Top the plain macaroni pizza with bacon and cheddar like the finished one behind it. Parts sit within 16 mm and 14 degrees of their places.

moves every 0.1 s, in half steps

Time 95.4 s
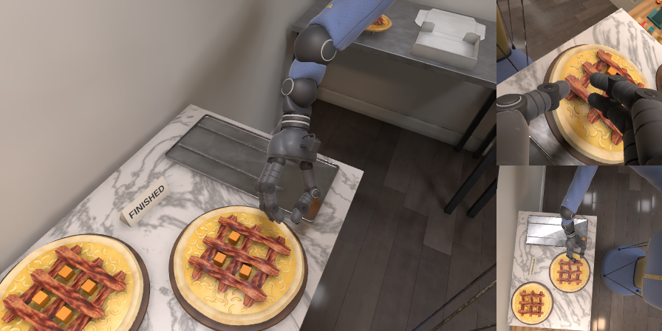C546 R531650359496565424407470480024t500476677i515523678m485523678e614534473

R558498579501460497500e484446503
R558502579501460497500e471446498
R557504580501458497500e464448492
R556510578502460499500e464468492
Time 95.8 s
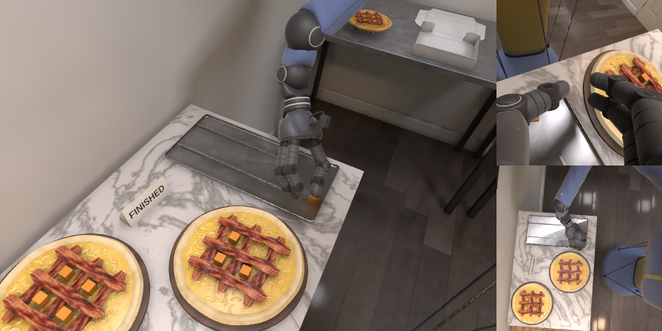C546 R544651377518565426416471454024t500476677i515523678m485523678e611523474

R551516572502462499500e462484488
R536528548501468497500e459508481
R519534522501476497500e458528479
R509524507
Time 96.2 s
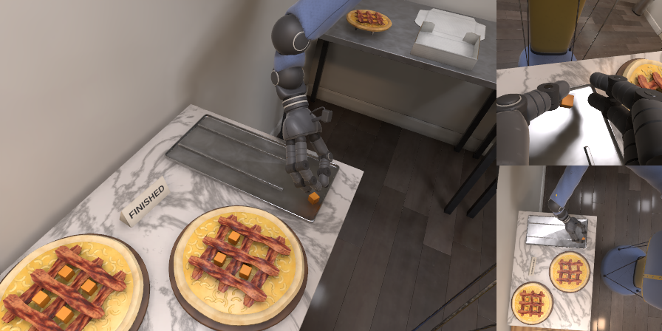C546 R551657386532564431426471439024t500476677i515523678m485523678e605524471

hold
R501498497
hold
R501502497500498500500
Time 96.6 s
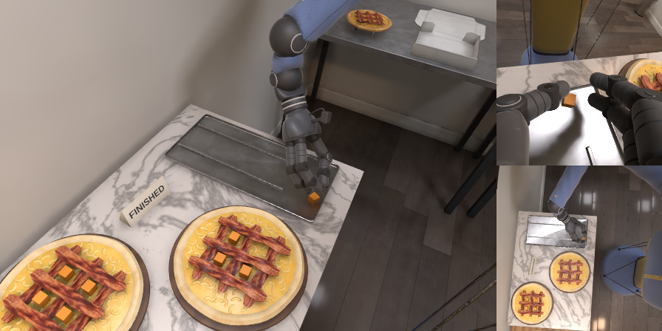C546 R551658387533565431427471438024t500476677i515523678m485523678e604525471

R499520498500496500500
R499538498499494498500
R501542497
R501534497500498500500
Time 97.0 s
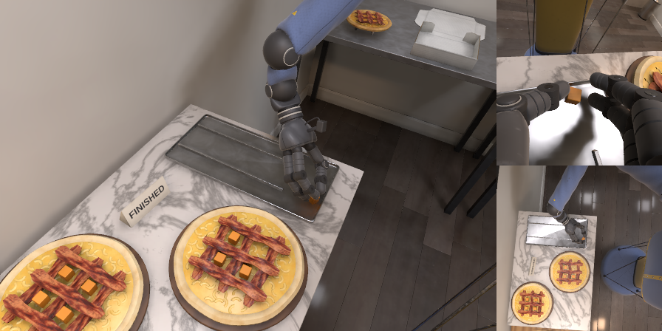C546 R551666387536564432428471436024t500476677i515523678m485523678e599529468

R501518497
hold
R501498497
hold
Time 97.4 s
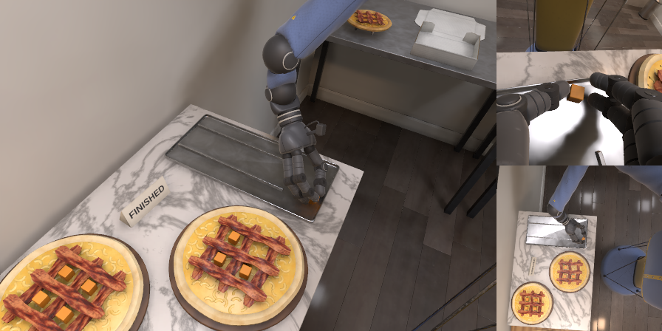C546 R551667387535564432429471436024t500476677i515523678m485523678e598531467

Rt500504500i500496500m500496500
Rt500505500m500495500
Rt500505500i500496500m500495500
Rt500505500i500495500m500495500
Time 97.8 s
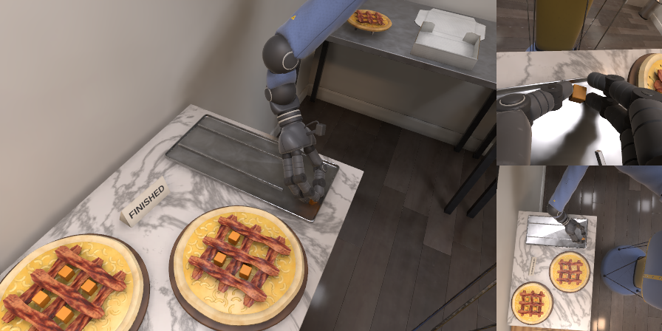C546 R551667387535564432429471436016t500481677i515519678m485519678e598531467

Rt500505500m500495500
Rt500499500i500495500m500499500
Rt500502499i500500499m500497499
Rt500505498i500499499m500495498
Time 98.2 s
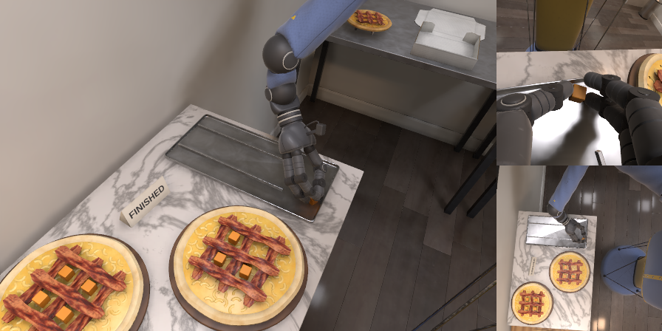C546 R551667387535564432429471436013t500481677i515515677m485518679e598531467

Rt500507498i500499499
Rm500495498
Ri500498500m500494498
hold
Rm500493498
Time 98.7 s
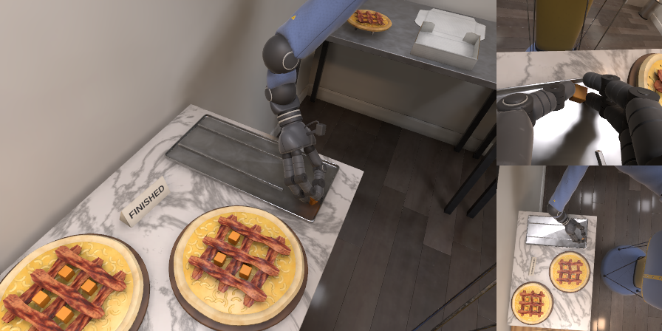C546 R551667387535564432429471436010t500483677i515514677m485519679e598531467

R501494497
R500472496502502499500
R498448494502506499500
R494436485500518500500e555476526
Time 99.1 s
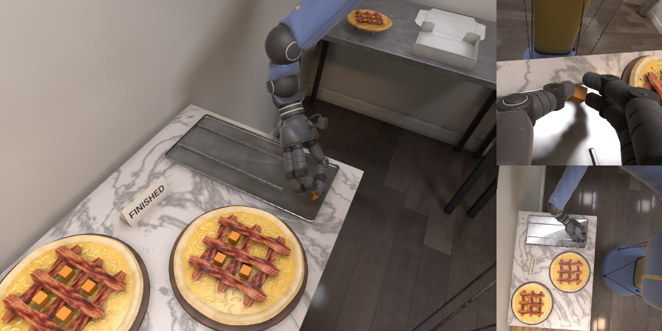C546 R550660386533565431426472438010t500483677i515513677m485518679e601528469

R486438473498530501500
R474452461500538500500
R465466450500540500500
R459478441498540501500
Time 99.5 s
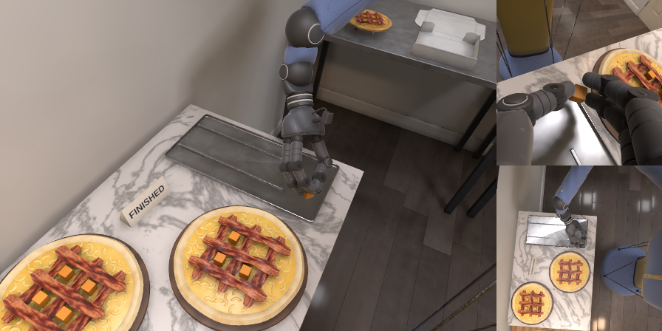C546 R544651377513565425413472460010t500483677i515513677m485518679e617530475

R456486439498540501500e552540508
R457490440498540501500e544538505
R456492439499540503500
R458496438501540502500
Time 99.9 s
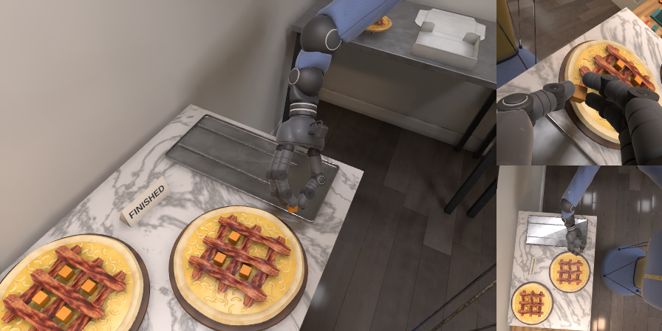C546 R533650365492565424405472486010t500483677i515513677m485518679e625538476

R458498438501540502500
R457500436499540503500e517546493
R458502438499540503500
R458506438500540500500
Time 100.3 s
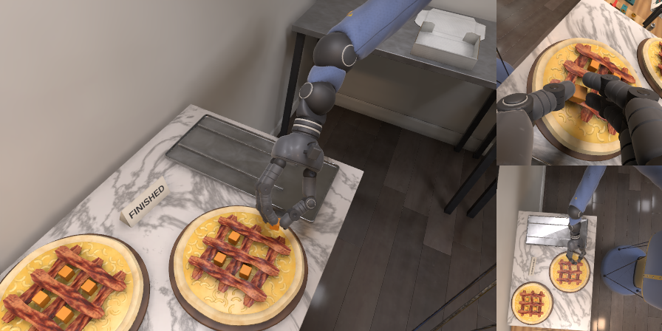C546 R523650353471565430405472514010t500483677i515513677m485518679e628547474

R461510441500538500500
R472518456501532502500
R484522474499524503500e508538488
R496516486499514503500
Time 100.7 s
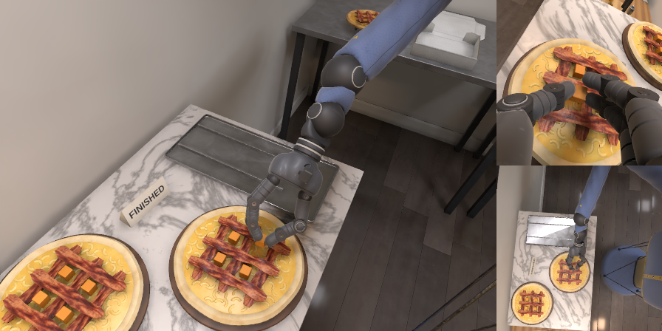C546 R518654346457565437410472533010t500483677i515513677m485518679e627557471

hold
R500500496
hold
hold
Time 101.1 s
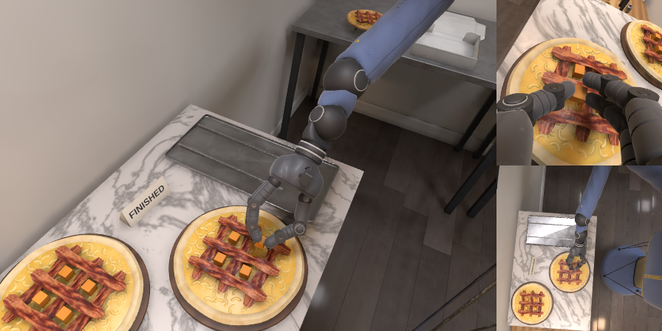C546 R518654345456564438410471534010t500483677i515513677m485518679e628558470

hold
R500516496
R499534494
R500538496
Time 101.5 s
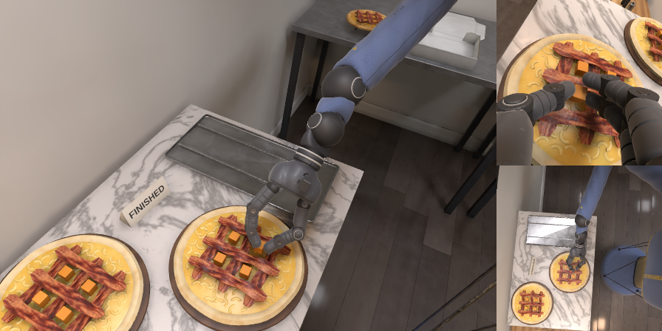C546 R517659345456564437410471534010t500483677i515513677m485518679e627561469

R499528498
R501516497
hold
hold
hold
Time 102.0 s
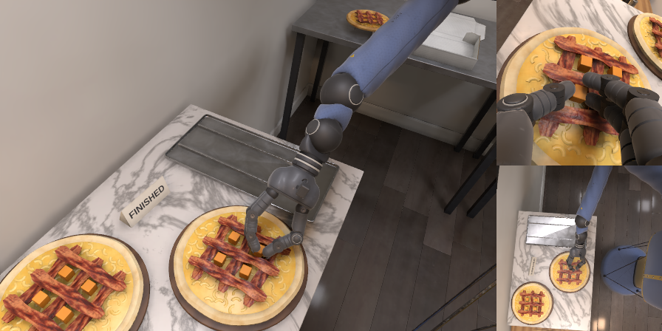C546 R517662345456564438410471534010t500483677i515513677m485518679e627563468

hold
R499496498t500502499m500496499
Rt500501500m500499500
Rt500498500i500502500m500502500
R501496497t500497500i500503500m500503500
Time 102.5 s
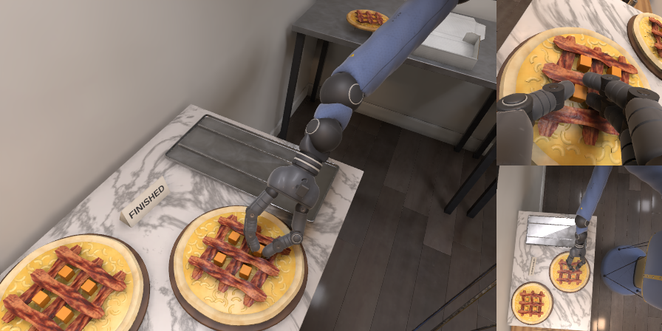C546 R517662345456564438410471534013t500482677i515514677m485520679e627563468

Rt500496500i500505500m500504500
Rt500496500
Ri500504501m500501500
R501496497t500496500i500505501m500501499
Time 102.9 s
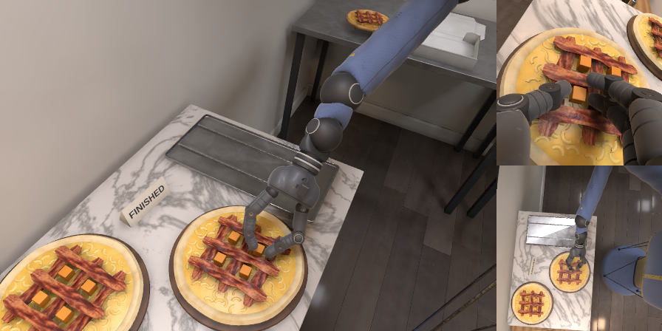C546 R517661345456564438410471534020t500478677i515519677m485523679e627563468

R502478499t500488500i500513501m500509499e501482508
R504454505t500481499i500521500m500517499
R514434518t500484500i500518500m500516500
R524426531m500511500
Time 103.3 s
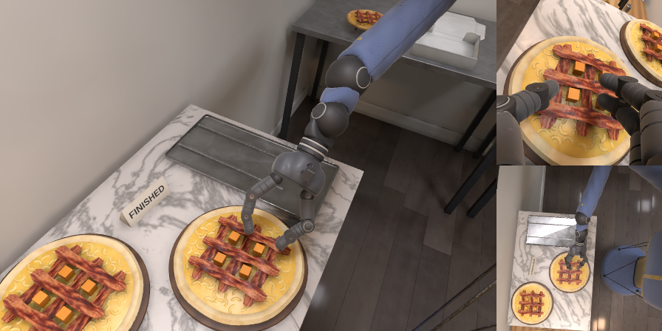C546 R519651348455564438411471534055t500460677i515538678m485538678e630558471

R534426544e557440532
R543434553e567438530
R547444563e579444527
R548454566e587448523
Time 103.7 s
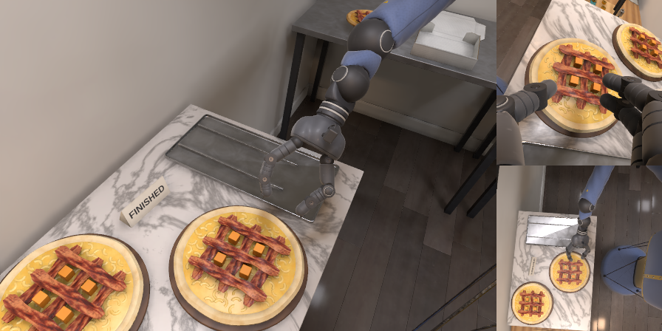C546 R529638361455564438411471534059t500459677i515540678m485540678e644545477

R550462570
R551464572
R550470570
R547474567e582462503
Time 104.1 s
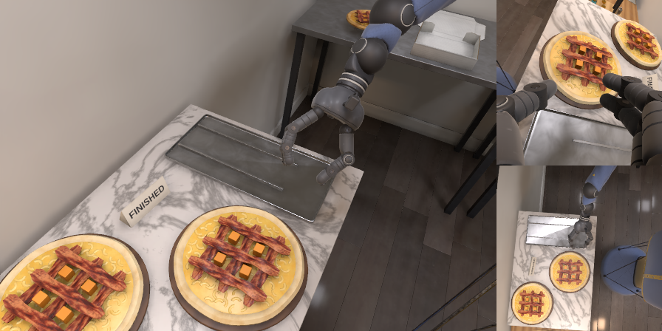C546 R540631377455564438411471534059t500459677i515540678m485540678e664536480

R538480553e566466502
R529488536
R513494516
hold
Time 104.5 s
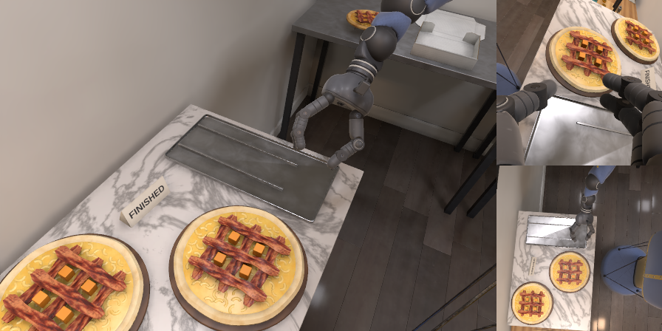C546 R545629384455564438411471534059t500459677i515540678m485540678e674531480

hold
hold
hold
hold
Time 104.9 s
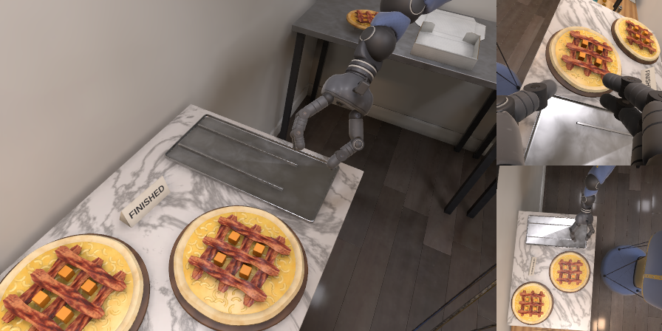C546 R545629384456564438410471534059t500459677i515540678m485540678e674531480

hold
hold
hold
hold
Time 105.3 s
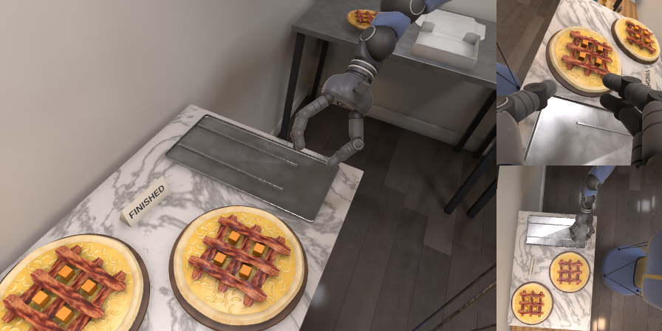C546 R545629384456564438410471534059t500459677i515540678m485540678e674531480

done
